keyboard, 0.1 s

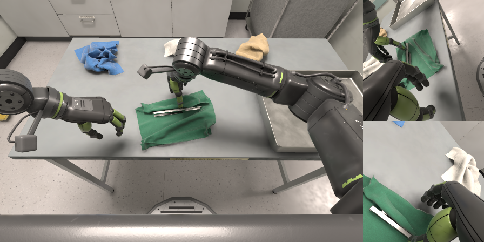R -16 460 382, 4 99 -16, -26 16 95, 68, tips 15 5 125, 22 88 125, 4 88 125, -12 89 121, -27 91 109. L -202 433 230, 1 100 0, -94 1 -34, 35, tips 15 -21 124, 24 -72 125, 6 -72 125, -10 -40 66, -21 -39 59. Base. Head 0 58. Camera 1326, 0 85 53, 100 0 0

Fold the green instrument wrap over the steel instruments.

R> d1 f1 s2 i2 e1 j1 x1 L> x1
